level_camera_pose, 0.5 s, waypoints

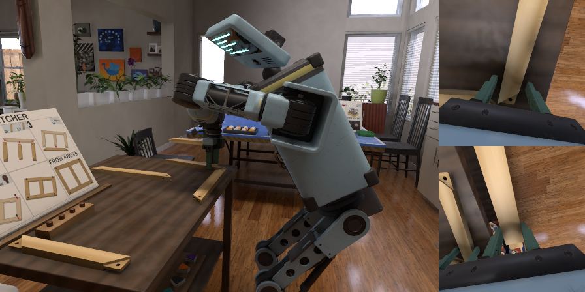R -50 297 1472, -1 100 1, 24 0 97, 37. L -19 359 1287, -1 100 0, 40 1 92, 60. Base. Camera 1201, 1 21 98, 100 -3 0
R487574618499600501524500597037 L495590572499600500540501592060 B500500500

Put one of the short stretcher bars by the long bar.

R487574618499600501524500597000 L495591572499600500540501592020
